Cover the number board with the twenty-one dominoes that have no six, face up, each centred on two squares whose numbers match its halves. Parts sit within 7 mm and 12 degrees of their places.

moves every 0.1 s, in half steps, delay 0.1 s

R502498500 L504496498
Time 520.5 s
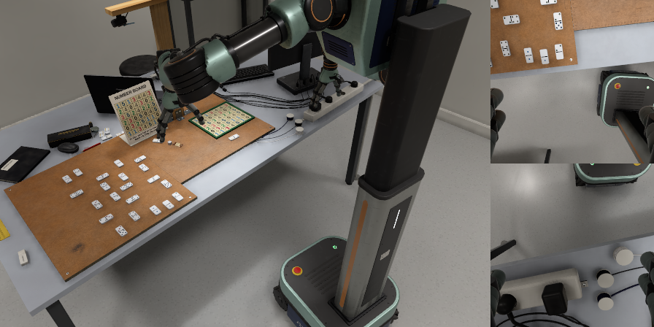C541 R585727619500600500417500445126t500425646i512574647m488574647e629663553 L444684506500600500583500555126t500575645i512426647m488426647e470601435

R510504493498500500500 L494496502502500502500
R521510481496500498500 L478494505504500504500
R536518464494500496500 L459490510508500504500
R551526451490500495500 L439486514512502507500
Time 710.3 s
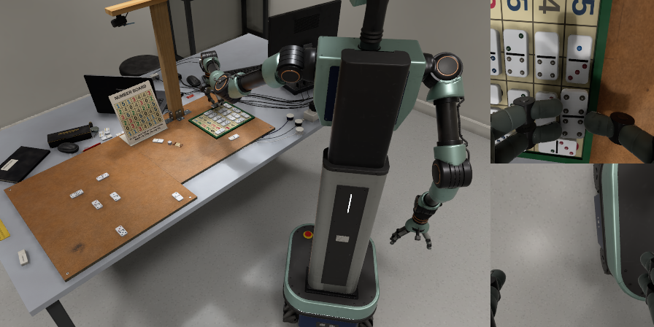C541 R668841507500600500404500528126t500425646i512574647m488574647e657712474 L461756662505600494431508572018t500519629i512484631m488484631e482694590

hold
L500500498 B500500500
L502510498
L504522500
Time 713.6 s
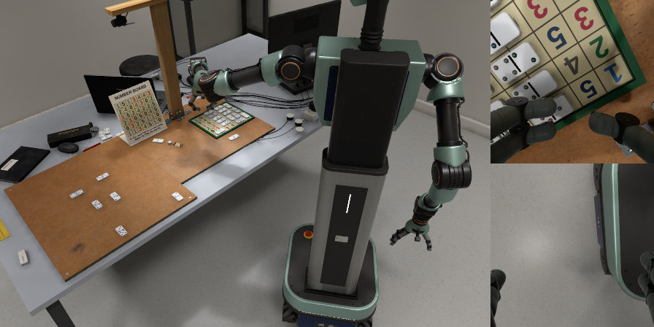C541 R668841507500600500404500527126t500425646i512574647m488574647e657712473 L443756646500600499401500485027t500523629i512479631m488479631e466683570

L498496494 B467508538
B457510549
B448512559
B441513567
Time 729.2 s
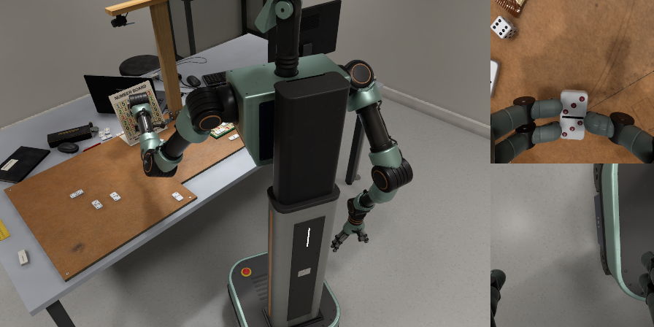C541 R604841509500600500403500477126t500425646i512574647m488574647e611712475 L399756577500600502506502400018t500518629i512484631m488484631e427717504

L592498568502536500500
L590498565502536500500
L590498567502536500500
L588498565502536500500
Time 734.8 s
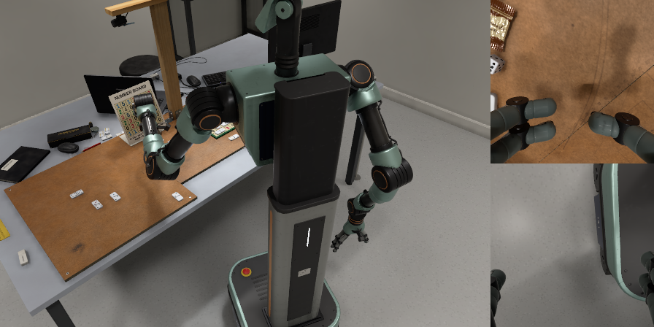C541 R604841509500600500403500477126t500425646i512574647m488574647e611712475 L395756569500600503498503400027t500523629i512479631m488479631e419714493

L418498431498470500500
L420498433498472500500
L420498431500472502500
L418498429500472502500
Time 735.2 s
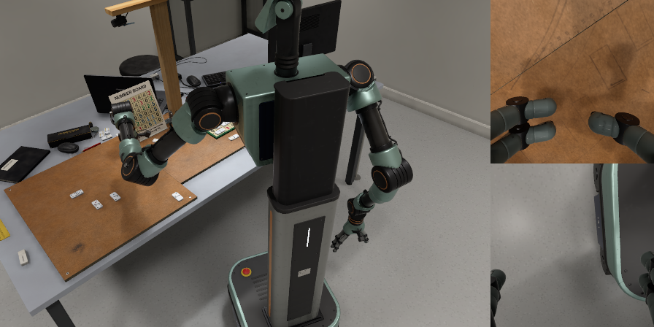C541 R604841509500600500403500477126t500425646i512574647m488574647e611712475 L377756554500600502519502402027t500523629i512479631m488479631e407703478

L418498431498472500500
L418498431498470500500
L422498433500472500500
L420496433500472500500
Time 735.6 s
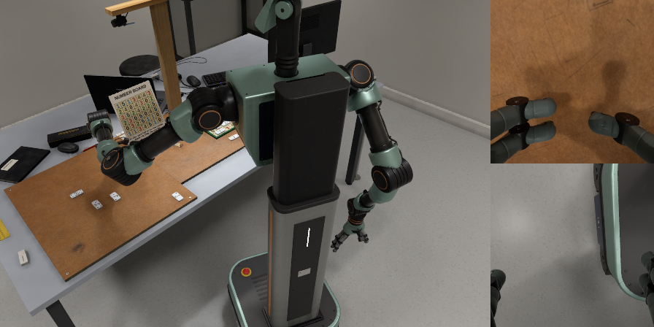C541 R604841509500600500403500477126t500425646i512574647m488574647e611712475 L359756539500600501540501408027t500523629i512479631m488479631e400690470

L418496433500472500500
L420498433498472500500
L428498438498474500500
L435498444498476500500
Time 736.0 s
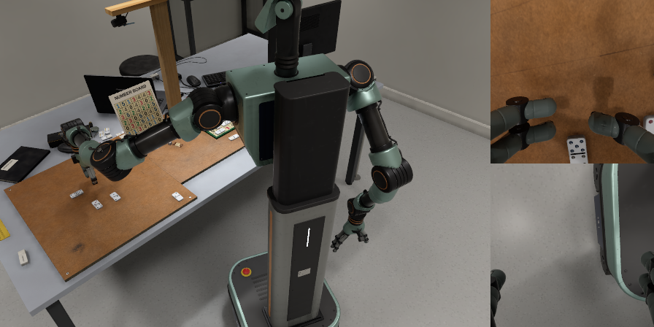C541 R604841509500600500403500477126t500425646i512574647m488574647e611712475 L341756524500600500559500419027t500523629i512479631m488479631e397685470

L450498457498482502500
L470498472500488502500
L485496485
hold
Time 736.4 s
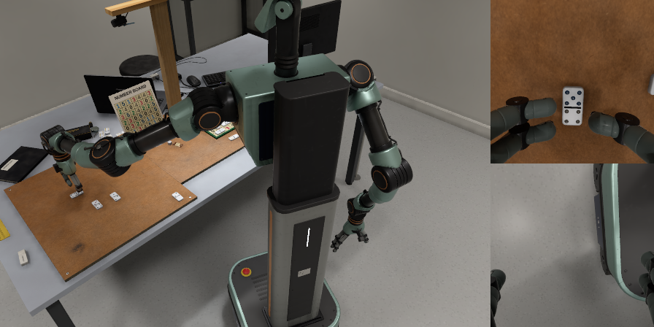C541 R604841509500600500403500477126t500425646i512574647m488574647e611712475 L331756516500600500568500427027t500523629i512479631m488479631e396684472

hold
hold
hold
hold
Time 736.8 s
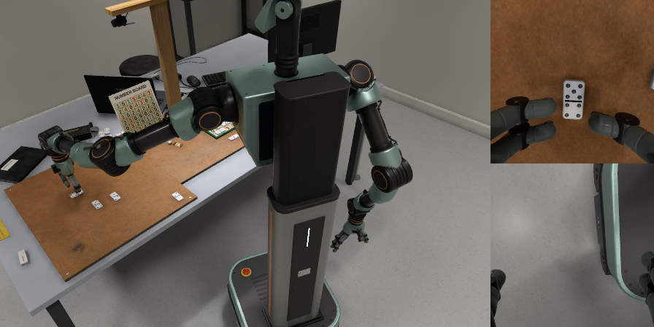C541 R604841509500600500403500477126t500425646i512574647m488574647e611712475 L331756516500600500568500427027t500523629i512479631m488479631e396684472

L502498502
hold
hold
hold
L502518500
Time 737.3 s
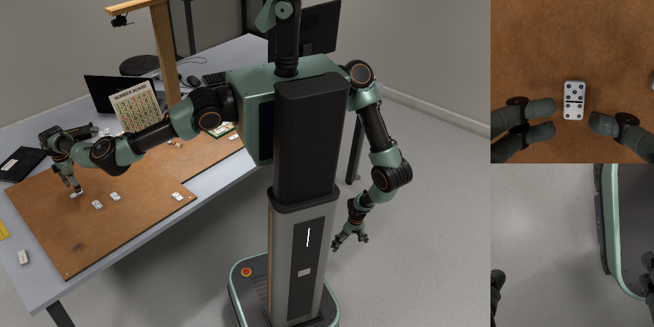C541 R604841509500600500403500477126t500425646i512574647m488574647e611712475 L331756516500600500568500427027t500523629i512479631m488479631e396684472

L504536498
L504536500
L502526500
L500512500
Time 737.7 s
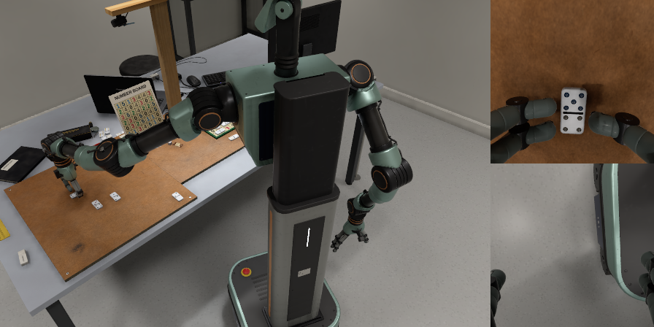C541 R604841509500600500403500477126t500425646i512574647m488574647e611712475 L331763516500600500568500427027t500523629i512479631m488479631e398688476

L502502500
hold
hold
Lt500494500i500505500m500504500
Lm500505500
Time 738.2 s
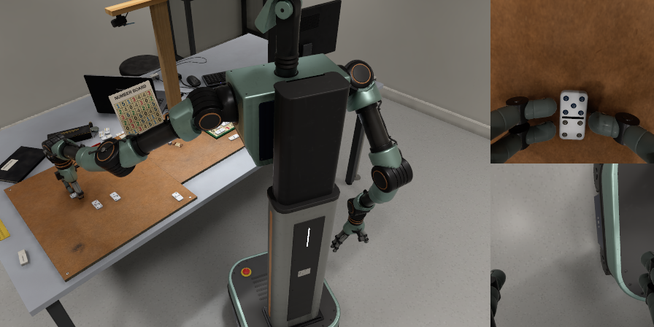C541 R604841509500600500403500477126t500425646i512574647m488574647e611712475 L331764516500600500568500427027t500522629i512479631m488479631e398689476

Lt500495500i500506500m500505500
Lt500497500i500506500m500505500
Lt500501499i500501499m500501499
Lt500499498i500502498m500501499
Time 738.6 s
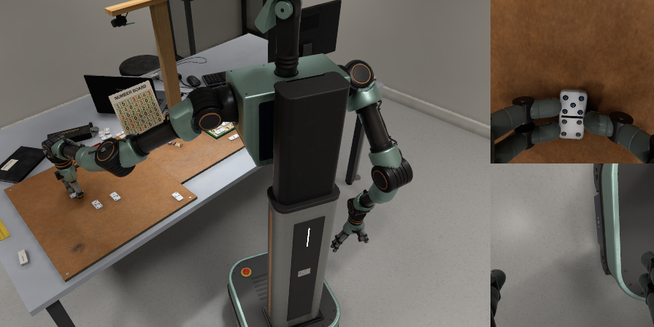C541 R604841509500600500403500477126t500425646i512574647m488574647e611712475 L331764516500600500568500427018t500518631i512484632m488483631e398688476

L502498500t500498497
L502490500t500496498i500503499m500503499
L504482502
L515472513500496500500t500497499
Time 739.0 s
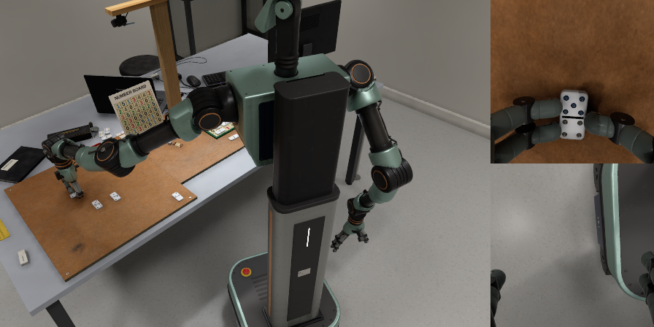C541 R604841509500600500403500477126t500425646i512574647m488574647e611712475 L331763516500600500568500427018t500518629i512484631m488484631e398688475

L531468526500492500500
L550472541498488500500
L567476554498484498500
L576484565500480498500
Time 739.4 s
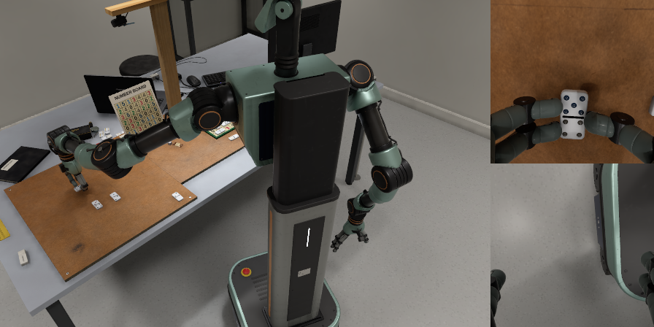C541 R604841509500600500403500477126t500425646i512574647m488574647e611712475 L339757523500600499573500432018t500519629i512484631m488484631e397686470

L582492567500478498500
L586496571500476498500
L586496571500476500500
L586496573500478500500
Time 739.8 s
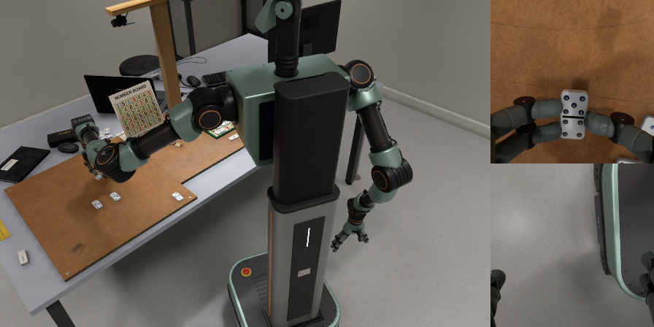C541 R604841509500600500403500477126t500425646i512574647m488574647e611712475 L357756538501600499584499445018t500519629i512484631m488484631e401693473

L584498571500478498500
L584498571500478498500
L584498571500478498500
L586498571500478498500
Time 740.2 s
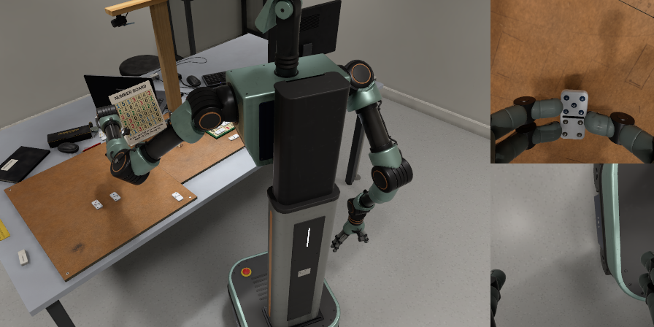C541 R604841509500600500403500477126t500425646i512574647m488574647e611712475 L375756553502600499591498460018t500519629i512484631m488484631e409705484

L586498571500478498500
L584498571500478500500
L586498571500478500500
L584498569500478498500
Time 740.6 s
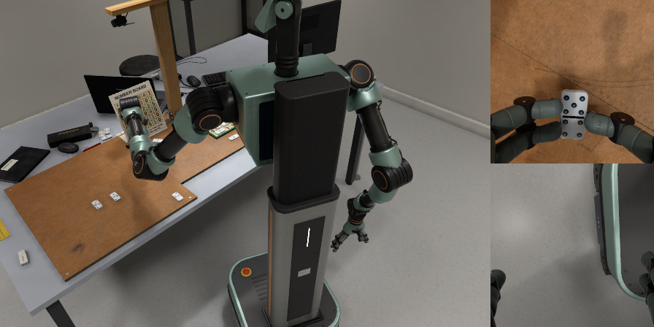C541 R604841509500600500403500477126t500425646i512574647m488574647e611712475 L393756569503600499597497476018t500519629i512484631m488484631e423715499

L584498569500478498500
L584498569500478500500
L584498569500478500500
L586498571500478498500
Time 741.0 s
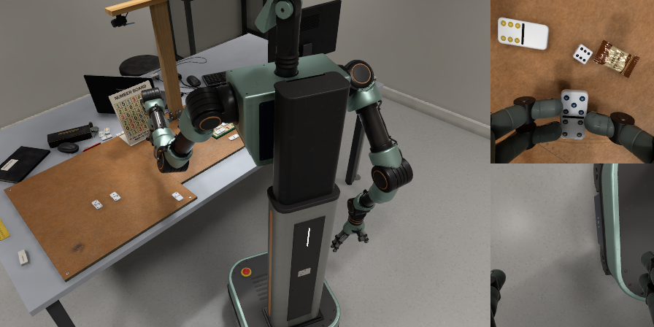C541 R604841509500600500403500477126t500425646i512574647m488574647e611712475 L411756584504600500600496492018t500519629i512484631m488484631e438719515

L584498571500478498500
L584498571500478500500
L584498569500478500500
L584498569502478500500
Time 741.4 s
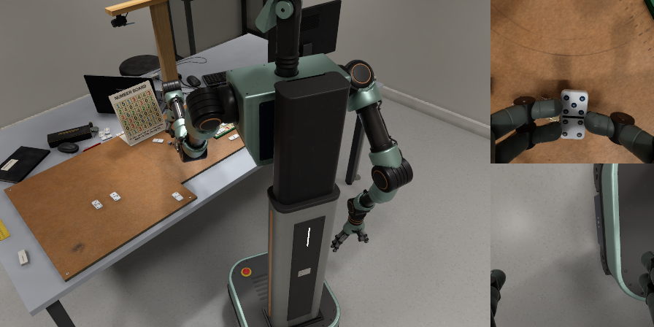C541 R604841509500600500403500477126t500425646i512574647m488574647e611712475 L430756600505600500599495509018t500519629i512484631m488484631e453716529

L582498567502478500500
L582498567502478498500
L584498569502478498500
L578498565502478498500
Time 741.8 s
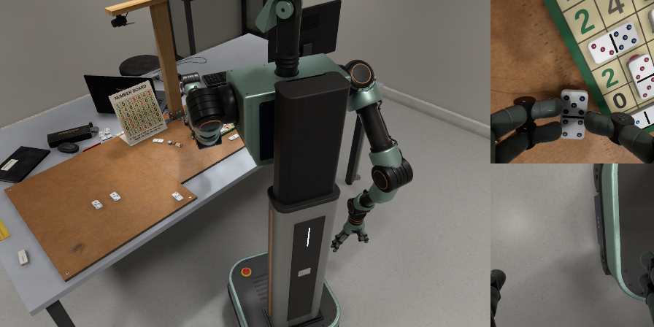C541 R604841509500600500403500477126t500425646i512574647m488574647e611712475 L448756615505600501597495526018t500519629i512484631m488484631e464708540

L569498558502482500500
L552498543502486500500
L535496526502490498500
L517496511
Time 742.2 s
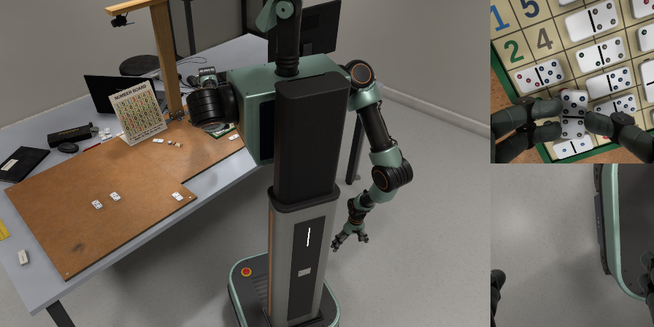C541 R604841509500600500403500477126t500425646i512574647m488574647e611712475 L461756627505600502592495538018t500519629i512484631m488484631e469700547

L504498502
L500498498500500500500
L498498498
hold
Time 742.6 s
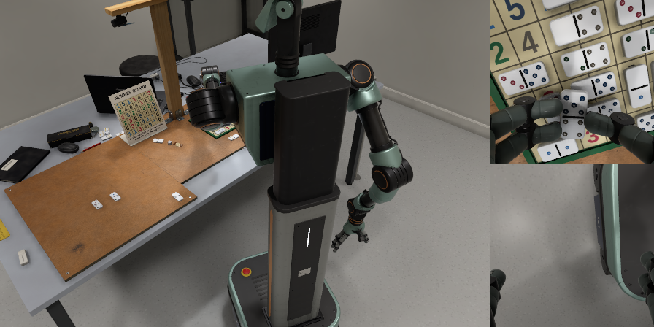C541 R604841509500600500403500477126t500425646i512574647m488574647e611712475 L463756628506600502592494539018t500519629i512484631m488484631e469699548

B500499501
B504494507
B511483519
B519471533
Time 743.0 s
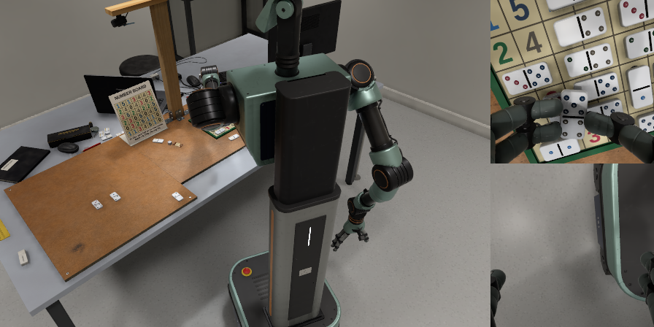C541 R606841513500600500403500475126t500425646i512574647m488574647e614711480 L461755628506600503591494541018t500519629i512484631m488484631e470699549

B526461544
B532454552
B535450558
B534451558
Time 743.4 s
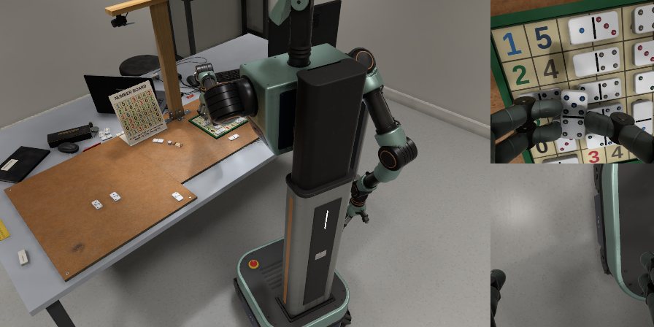C541 R614841543499600500408499461126t500425646i512574647m488574647e627712510 L454756635505600503584494554018t500519629i512484631m488484631e474699557

B533453555
B529460548
B523467540
B515478526
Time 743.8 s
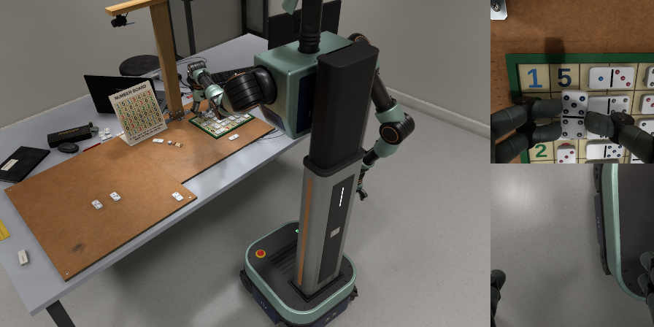C541 R617842573500600499415499447126t500425646i512574647m488574647e635712542 L445756641505600503575494566018t500519629i512484631m488484631e477699566

B508488514
hold
hold
hold
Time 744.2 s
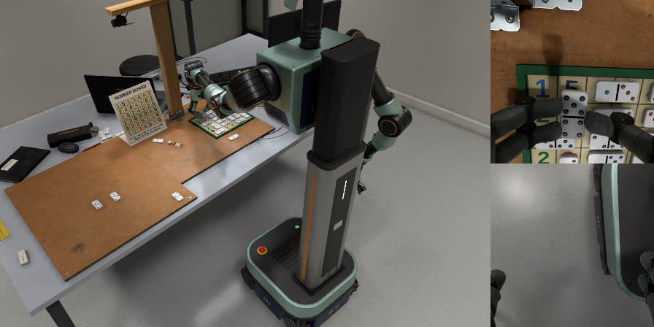C541 R617841578500600500416500445126t500425646i512574647m488574647e636711548 L443756640505600504573494568018t500519629i512484631m488484631e477699567

hold
hold
hold
hold
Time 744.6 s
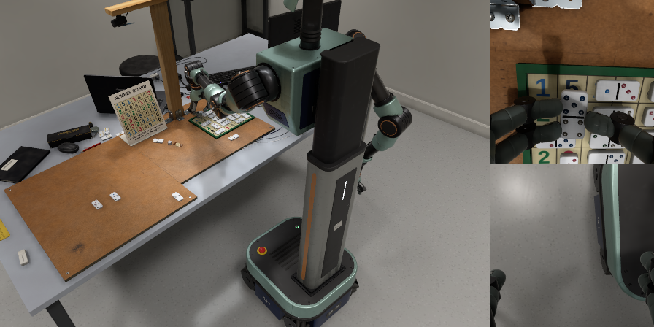C541 R617841578500600500416500445126t500425646i512574647m488574647e636712548 L443756641505600504573494568018t500519629i512484631m488484631e477699568

hold
L500512496
L500524498500498500500
L500528498
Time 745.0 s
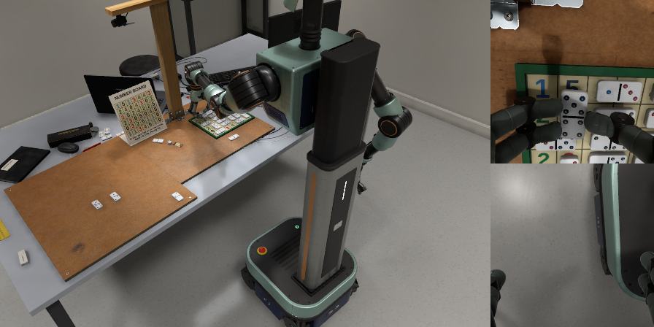C541 R617841578500600500416500445126t500425646i512574647m488574647e636712548 L443759641505600504573494568018t500519629i512484631m488484631e477699568

L500522498
L500512496
hold
L500498498
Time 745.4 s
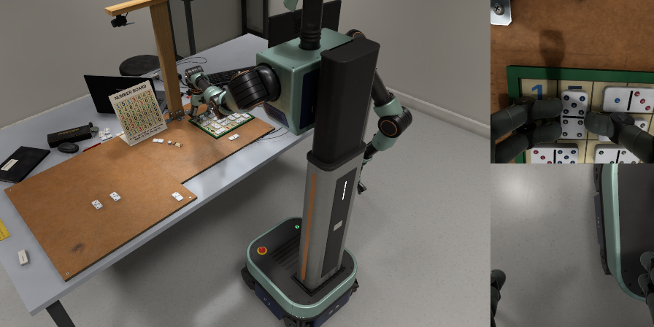C541 R617841578500600500416500445126t500425646i512574647m488574647e636712548 L443762640505600504573494568018t500519629i512484631m488484631e477699567

Lt500496498i500502499m500503498
hold
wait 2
L500498496
hold
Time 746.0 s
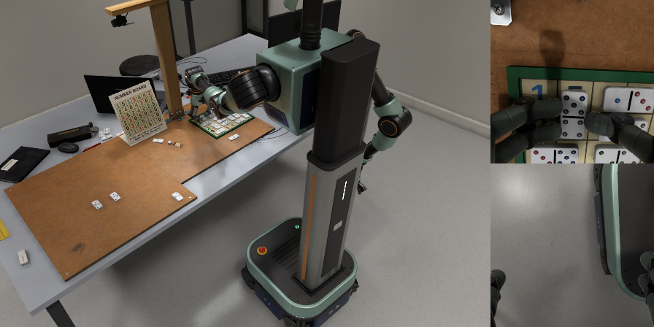C541 R617841578500600500416500445126t500425646i512574647m488574647e636712548 L443762640505600504573494568018t500519629i512484631m488484630e477699567

hold
hold
Lt500498499i500501500m500502499
L500496498t500499500i500501500m500501500
L500494498t500502500i500498500m500498500
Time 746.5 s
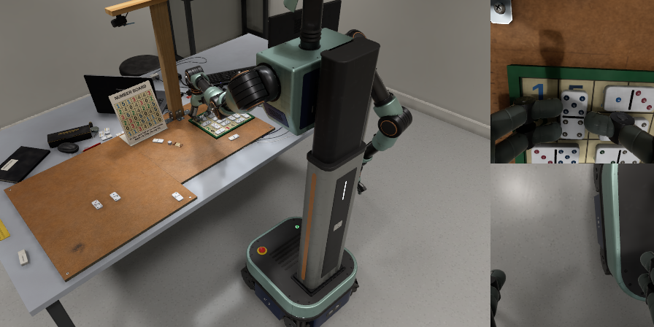C541 R617841578500600500416500445126t500425646i512574647m488574647e636712548 L443762640505600504573494568018t500519629i512484631m488484630e477700567

L500494500t500503500i500497500m500497500
L500488500t500504500i500494500m500495500
L498482496500502500500i500496500
L491480481500512500500
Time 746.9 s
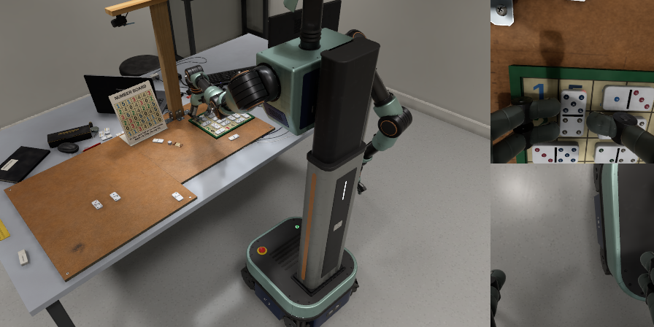C541 R617841578500600500416500445126t500425646i512574647m488574647e636712548 L443760640504600504573494568025t500522630i512480631m488480630e477700567

L482482463500522500500
L469484442500538500500
L456486425500552500500
L449490411500560502500
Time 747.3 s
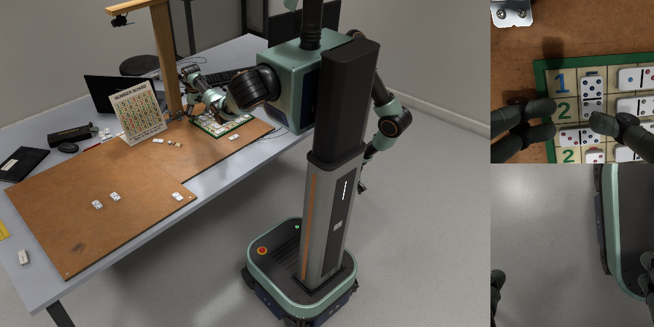C541 R617841578500600500416500445126t500425646i512574647m488574647e636712548 L438757631505600503586494551027t500523630i512479631m488479631e476707560

L448494405498564502500
L448498405498566500500
L446498403498568500500
L448498405500566502500
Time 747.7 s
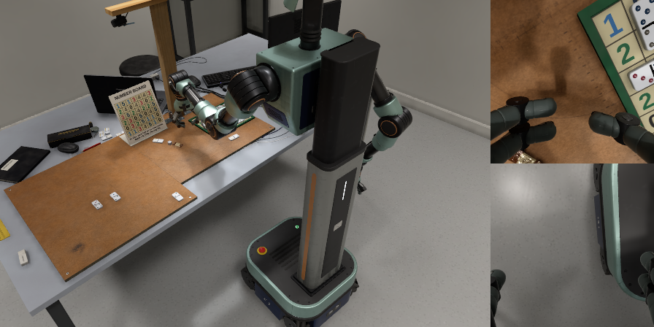C541 R617841578500600500416500445126t500425646i512574647m488574647e636712548 L427756611505600500600495505027t500523630i512479631m488479631e470715547

L446498403500568502500
L446498401500568500500
L446498403500568500500
L448500405500566502500
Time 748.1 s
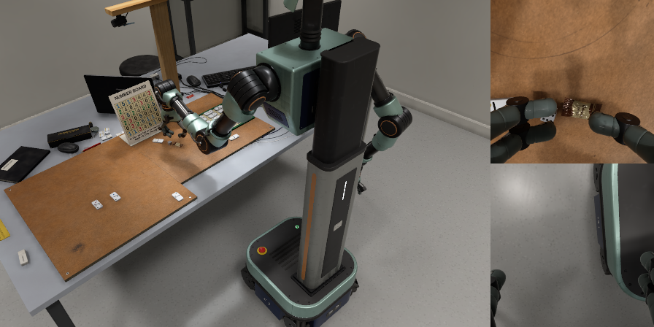C541 R617841578500600500416500445126t500425646i512574647m488574647e636712548 L415756590504600499590496456027t500523630i512479631m488479631e461718530

L448500403500568502500
L448498405500568500500
L448498405500566500500
L448498405500566500500
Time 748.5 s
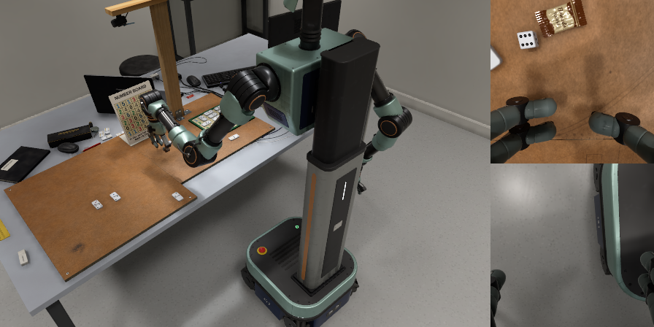C541 R617841578500600500416500445126t500425646i512574647m488574647e636712548 L403756569502600498556497417027t500523630i512479631m488479631e451716510

L448498405500566500500
L447498407502566500500
L448498405502568500500
L448496405502566500500
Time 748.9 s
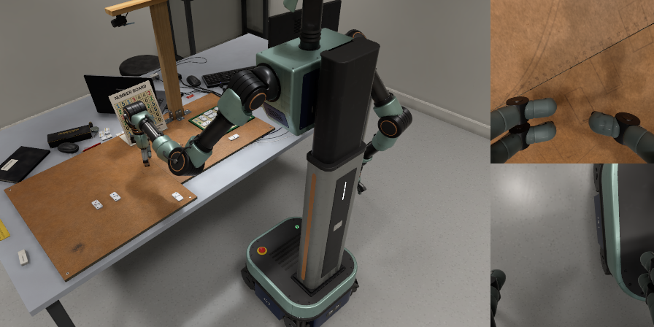C541 R617841578500600500416500445126t500425646i512574647m488574647e636712548 L391756548500600498510498400027t500523630i512479631m488479631e444707489

L448498405500566500500
L448498405500566500500
L449498407502566500500
L449496409502564500500
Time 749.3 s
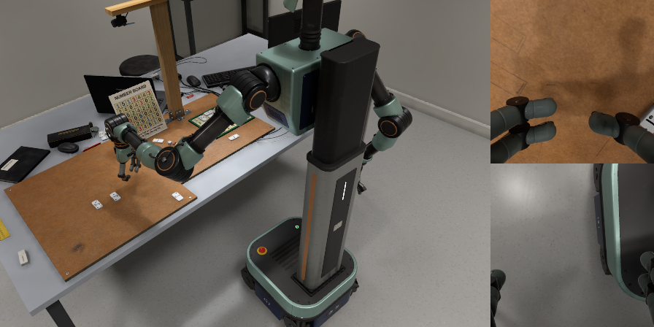C541 R617841578500600500416500445126t500425646i512574647m488574647e636712548 L379756527500600499461499408027t500523630i512479631m488479631e439694474

L455496419500558500500
L467498440500544500500
L480498461500528500500
L489496479500514502500
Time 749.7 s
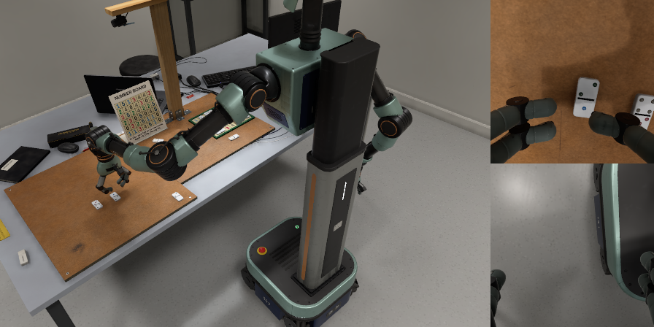C541 R617841578500600500416500445126t500425646i512574647m488574647e636712548 L371756512500600500430500429027t500523630i512479631m488479631e437687470

hold
hold
hold
hold
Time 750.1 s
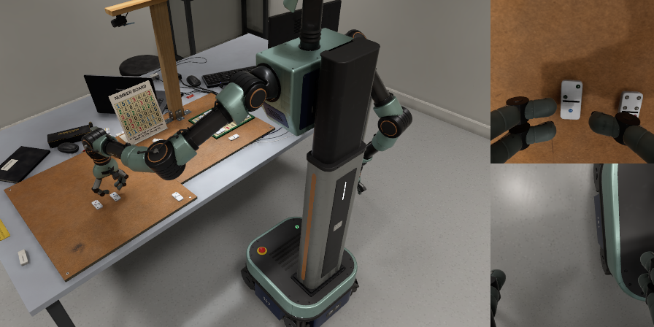C541 R617841578500600500416500445126t500425646i512574647m488574647e636712548 L370756510500600500427500431027t500523630i512479631m488479631e437687469

L504500502
hold
L502498502500502500500
hold
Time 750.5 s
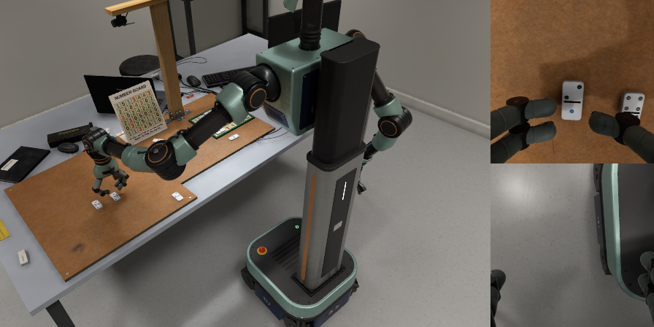C541 R617841578500600500416500445126t500425646i512574647m488574647e636712548 L370756511500600500427500432027t500523630i512479631m488479631e437687469

hold
hold
L502518500
L504538500
L504536502500498500500
